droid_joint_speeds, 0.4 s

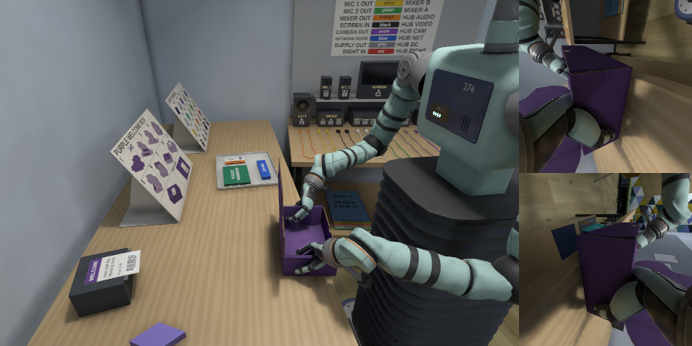R joints 8 21 -29 105 40 -48 -55, 444 -93 28, 71 -7 -70, 10 99 0, 11, tips 11 28 103, 17 53 104, 3 51 104. L joints 8 12 -15 99 57 -64 -80, 464 113 20, 71 2 -71, 5 100 8, 3, tips 9 -31 103, 16 -47 104, 2 -47 104. Torso joints 298. Base. Camera 600 626 590, -7 -87 -48, -100 9 -2

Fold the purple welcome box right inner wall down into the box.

[0.02, -0.07, -0.02, -0.04, -0.14, -0.13, 0.05, 1.00, -0.001, -0.006, 0.003, 0.000, 0.001, 0.000, 0.002, 0.002, 0.002, 0.00, 0.00, 0.00, 0.00, 0.00, 0.00, 0.00, 1.00, 0.000, 0.000, 0.000, 0.000, 0.000, 0.000, 0.000, 0.000, 0.000, -0.001, 0.000, 0.000, 0.000]
